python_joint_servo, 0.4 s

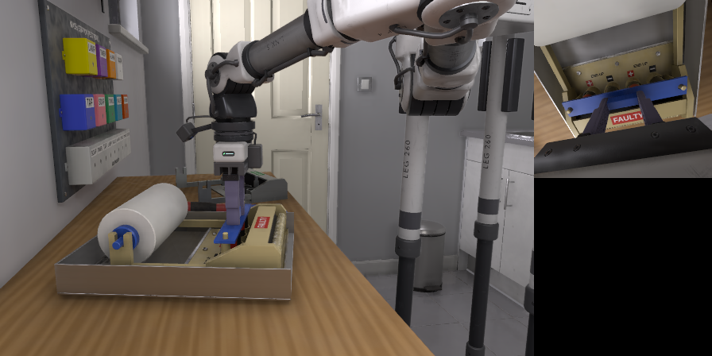R joints -52 107 95 132 80 76 -47, 583 -88 86, -1 0 -100, -53 -85 1, 47. Torso joints 673. Base. Camera 861 565 278, -45 -87 -19, -89 46 -1
arm.servo_j([-0.902, 1.860, 1.650, 2.308, 1.398, 1.318, -0.817])
arm.gripper.move(0.047)
torso.move(0.673)
base.move(0.000, 0.000, 0.000)

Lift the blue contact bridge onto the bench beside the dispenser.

arm.servo_j([-0.921, 1.882, 1.591, 2.302, 1.338, 1.345, -0.799])
arm.gripper.move(0.038)
